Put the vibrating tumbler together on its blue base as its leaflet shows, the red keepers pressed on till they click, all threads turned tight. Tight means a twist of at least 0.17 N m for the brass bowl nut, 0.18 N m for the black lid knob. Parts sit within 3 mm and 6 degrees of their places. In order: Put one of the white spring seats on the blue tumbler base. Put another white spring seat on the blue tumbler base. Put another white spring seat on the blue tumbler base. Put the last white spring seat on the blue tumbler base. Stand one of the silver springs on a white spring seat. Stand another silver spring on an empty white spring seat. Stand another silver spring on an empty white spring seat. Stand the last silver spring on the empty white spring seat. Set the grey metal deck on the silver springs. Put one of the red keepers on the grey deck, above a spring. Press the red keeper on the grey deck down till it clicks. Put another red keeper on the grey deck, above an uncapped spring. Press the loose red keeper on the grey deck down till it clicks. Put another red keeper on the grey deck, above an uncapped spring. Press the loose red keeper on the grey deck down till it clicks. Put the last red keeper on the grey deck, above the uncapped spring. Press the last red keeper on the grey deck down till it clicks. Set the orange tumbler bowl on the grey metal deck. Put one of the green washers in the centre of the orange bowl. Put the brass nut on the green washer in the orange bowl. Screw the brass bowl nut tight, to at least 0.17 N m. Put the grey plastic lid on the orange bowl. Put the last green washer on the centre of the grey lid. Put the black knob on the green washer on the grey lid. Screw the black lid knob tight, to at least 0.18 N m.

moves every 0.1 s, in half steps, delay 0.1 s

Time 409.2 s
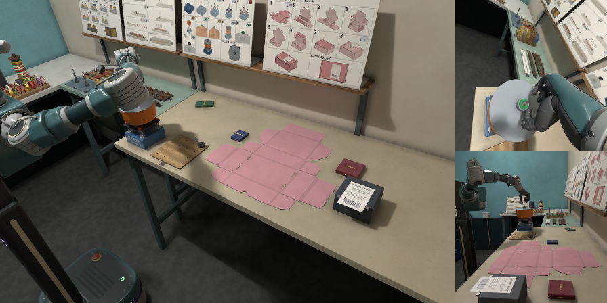C537 R389652562500600500471500596021t517521607i517572607m506543574r490540565l478539558e420597461

hold
Rt500500501i500501502m500500501
Rt501495509i500508511m500501512
Rt501483516i501520517m499514535
Rt501473516i504528514m499537547
Rt498472508i507523506m500558538l501500501
Rt499483501i504510500m501544517
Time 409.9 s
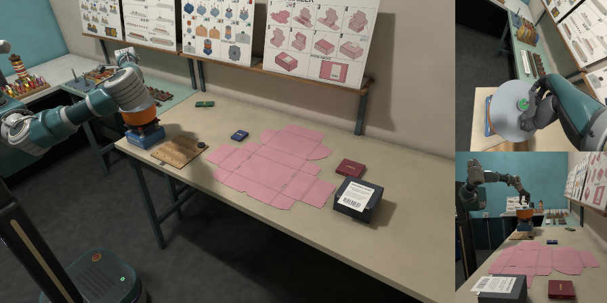C537 R389652562500600500471500596066t518501624i519598625m505565617r490540566l478539559e420597461

Rt498492499i504504499m501528502
Rt499497499m501512499
hold
hold
hold
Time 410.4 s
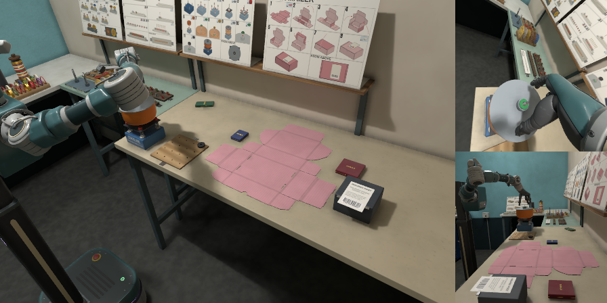C537 R389652562500600500471500596096t515488623i524605625m506606625r490540566l479539560e420597461

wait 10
R509488495t500507502i500497501m500498500
R522478489t500513502i500492501m500492500e500498484
R543480482t500516501i500488500m500488500e502502472
R562492475m500488500
R582500468t500509499i500496498m500488500
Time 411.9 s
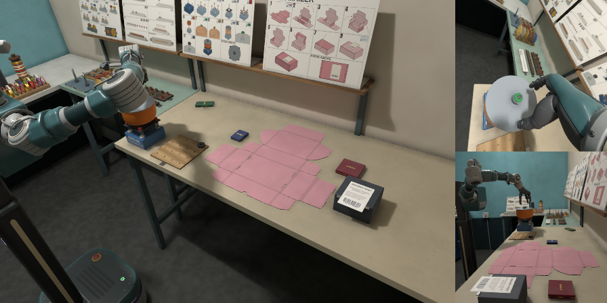C537 R397648559500600500471500596075t515504625i524592626m506595625r490540566l479539560e421598455

R590500463t500510500i500495499m500488500
R595498461i500489500m500488500
R595500461t500506500i500487500m500489500e505524468
R595502461t500504500i500489500m500495500e502518472
R593510461i500495500m500496500e503518480
